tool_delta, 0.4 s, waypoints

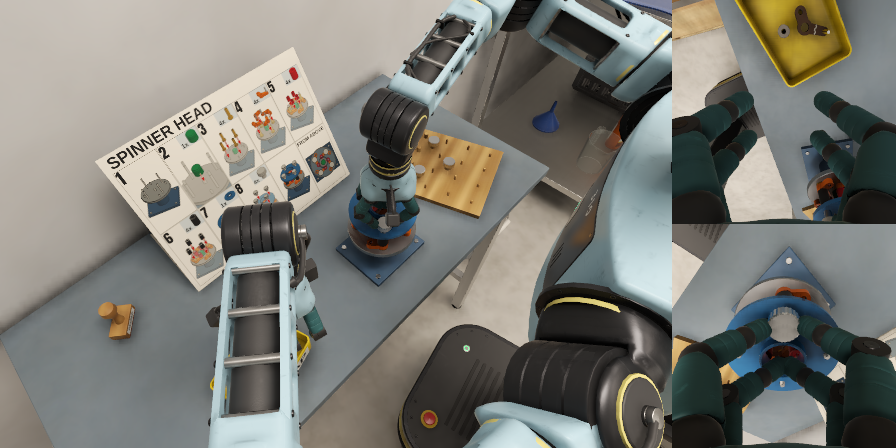R 54 580 416, -1 100 8, -100 0 -2, 17, tips 17 -16 129, 19 17 130, -19 4 127, -19 -4 127. L -90 564 223, 0 100 0, -50 0 86, 46, tips 19 31 131, 19 -31 131, -19 -32 131, -19 31 131. Base. Camera 739, -4 82 56, 100 5 0

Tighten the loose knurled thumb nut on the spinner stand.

R510484499510500631485t502540471i499448444m500459451r500540451 L500500500500500500499t500500500i500500500m500500500r500500500 B500500500
